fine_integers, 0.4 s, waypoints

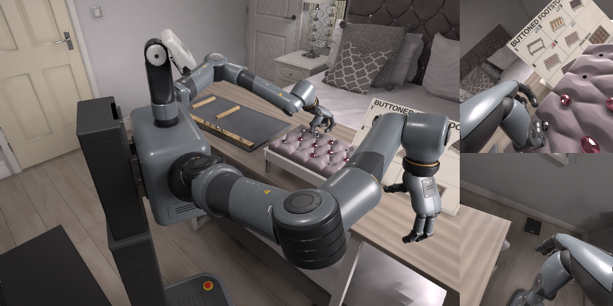R 515 -393 243, 2 45 -89, 0 -89 -45, 96, tips 17 -13 122, 29 102 125, 6 107 124, -18 107 121. L 671 117 150, 1 1 -100, -100 -8 -1, 15, tips 17 -25 107, 26 -69 109, 6 -43 74, -13 -40 66. Base. Camera -56 -713 767, 31 77 -56, 92 -38 -2
51453,-39333,24329,-26773,98,-195,9600,1733,-1307,12184,2864,10193,12479,560,10681,12441,-1798,10687,12071,67118,11731,14969,-22995,21211,21,1472,1705,-2479,10685,2592,-6853,10935,560,-4349,7409,-1313,-4035,6604,0,0,0

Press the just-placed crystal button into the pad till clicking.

51449,-39316,24332,-26771,98,-193,9600,1699,-1264,12175,2919,10515,12292,560,10684,12436,-1750,10694,12066,67124,11739,13879,-23015,21275,31,1526,1700,-2371,10874,2546,-6864,10930,560,-4363,7480,-1332,-4032,6618,-1,3,1
